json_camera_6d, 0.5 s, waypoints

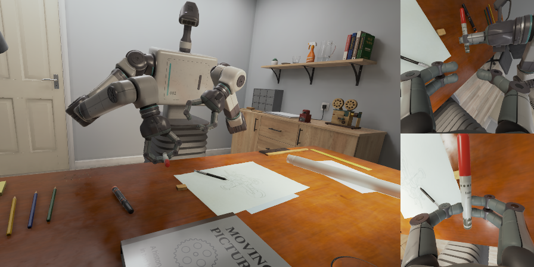R -108 87 667, 28 94 16, -93 31 -19, 9, tips 0 -14 127, 12 12 130, -12 12 129. L -26 -33 732, -64 74 -21, -75 -66 -6, 30, tips 0 24 130, 12 -23 131, -12 -23 131. Camera 1062, 7 -97 -22
{"right": {"position": [-0.108, 0.087, 0.667], "rotation": [0.227, 0.100, -0.969, -0.932, 0.312, -0.186], "gripper": 0.009, "thumb": [0.000, -0.014, 0.127], "index": [0.012, 0.012, 0.130], "middle": [-0.012, 0.012, 0.129]}, "left": {"position": [-0.026, -0.033, 0.732], "rotation": [0.182, -0.120, -0.976, -0.746, -0.664, -0.057], "gripper": 0.030, "thumb": [0.000, 0.024, 0.130], "index": [0.012, -0.023, 0.131], "middle": [-0.012, -0.023, 0.131]}}

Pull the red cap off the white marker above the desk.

{"right": {"position": [-0.092, 0.042, 0.757], "rotation": [0.195, -0.010, -0.981, -0.782, 0.603, -0.162], "gripper": 0.000, "thumb": [0.000, 0.006, 0.113], "index": [0.012, -0.006, 0.118], "middle": [-0.012, -0.006, 0.118]}, "left": {"position": [-0.036, -0.017, 0.722], "rotation": [0.170, -0.046, -0.984, -0.638, -0.766, -0.075], "gripper": 0.030, "thumb": [0.000, 0.024, 0.130], "index": [0.012, -0.023, 0.131], "middle": [-0.012, -0.023, 0.131]}}
